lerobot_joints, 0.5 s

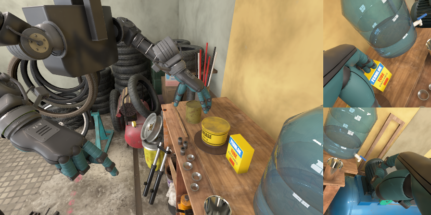R joints 5 131 -37 127 -19 -4 139, 446 -444 342, 19 6 -98, 98 9 20, 0, tips 33 78 95, 29 110 121, 6 40 64, -10 37 59. L joints 54 7 -58 98 18 -100 60, 544 -49 312, 0 0 -100, -100 0 0, 96, tips 15 12 123, 21 -106 124, 4 -106 125, -13 -107 122. Torso joints 475. Base. Camera 695 -572 622, -40 77 -50, 90 44 -4
{"right_j1.pos": 5.2, "right_j2.pos": 130.9, "right_j3.pos": -36.9, "right_j4.pos": 127.3, "right_j5.pos": -18.9, "right_j6.pos": -4.0, "right_j7.pos": 138.6, "right_grip.pos": 0, "right_thumb_x.pos": 33.0, "right_thumb_y.pos": 77.9, "right_thumb_z.pos": 94.8, "right_index_x.pos": 28.6, "right_index_y.pos": 110.0, "right_index_z.pos": 121.2, "right_middle_x.pos": 5.7, "right_middle_y.pos": 39.9, "right_middle_z.pos": 64.2, "right_ring_x.pos": -10.1, "right_ring_y.pos": 37.5, "right_ring_z.pos": 58.9, "left_j1.pos": 53.7, "left_j2.pos": 7.4, "left_j3.pos": -58.0, "left_j4.pos": 97.9, "left_j5.pos": 18.2, "left_j6.pos": -100.3, "left_j7.pos": 59.8, "left_grip.pos": 100, "left_thumb_x.pos": 15.0, "left_thumb_y.pos": 12.0, "left_thumb_z.pos": 123.1, "left_index_x.pos": 21.1, "left_index_y.pos": -105.6, "left_index_z.pos": 124.2, "left_middle_x.pos": 4.0, "left_middle_y.pos": -106.2, "left_middle_z.pos": 125.3, "left_ring_x.pos": -12.6, "left_ring_y.pos": -106.9, "left_ring_z.pos": 121.5, "t1.pos": 474.5, "forward.pos": 0.0, "left.pos": 0.0, "turn_left.pos": 0.0}

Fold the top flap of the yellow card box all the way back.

{"right_j1.pos": 8.9, "right_j2.pos": 109.9, "right_j3.pos": -35.9, "right_j4.pos": 127.4, "right_j5.pos": -0.8, "right_j6.pos": -19.1, "right_j7.pos": 103.9, "right_grip.pos": 0, "right_thumb_x.pos": 33.0, "right_thumb_y.pos": 77.8, "right_thumb_z.pos": 94.8, "right_index_x.pos": 28.6, "right_index_y.pos": 110.0, "right_index_z.pos": 121.1, "right_middle_x.pos": 5.6, "right_middle_y.pos": 39.5, "right_middle_z.pos": 64.8, "right_ring_x.pos": -10.0, "right_ring_y.pos": 37.5, "right_ring_z.pos": 58.8, "left_j1.pos": 53.6, "left_j2.pos": 7.4, "left_j3.pos": -58.0, "left_j4.pos": 97.9, "left_j5.pos": 18.2, "left_j6.pos": -100.2, "left_j7.pos": 59.8, "left_grip.pos": 100, "left_thumb_x.pos": 15.0, "left_thumb_y.pos": 12.0, "left_thumb_z.pos": 123.1, "left_index_x.pos": 21.1, "left_index_y.pos": -105.6, "left_index_z.pos": 124.2, "left_middle_x.pos": 4.0, "left_middle_y.pos": -106.2, "left_middle_z.pos": 125.3, "left_ring_x.pos": -12.6, "left_ring_y.pos": -106.9, "left_ring_z.pos": 121.5, "t1.pos": 474.9, "forward.pos": 0.0, "left.pos": 0.0, "turn_left.pos": 0.0}
